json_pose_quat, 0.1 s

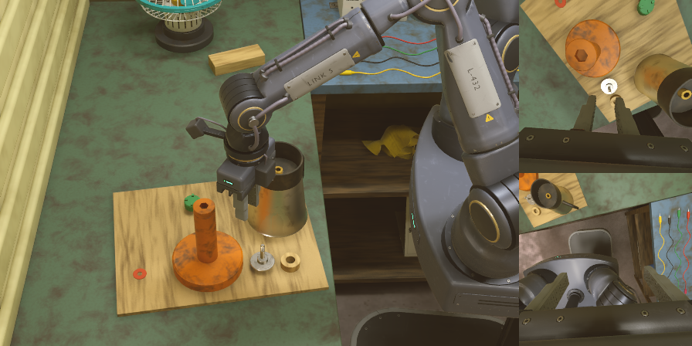R 255 -182 454, 0 0 -100, 0 -100 0, 110. L 472 142 167, 0 0 -100, -39 -92 0, 27. Base. Camera 365 1012 1108, 7 -71 -70, -99 -10 0
{"right": {"position": [0.255, -0.182, 0.454], "rotation": [0.000, -1.000, 0.000, 0.001], "gripper": 0.110}, "left": {"position": [0.472, 0.142, 0.167], "rotation": [0.002, 0.980, -0.200, 0.000], "gripper": 0.027}, "base": [0.000, 0.000, 0.000]}

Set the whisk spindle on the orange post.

{"right": {"position": [0.256, -0.182, 0.454]}, "left": {"position": [0.454, 0.141, 0.122], "rotation": [0.002, 0.991, -0.135, 0.000], "gripper": 0.032}}
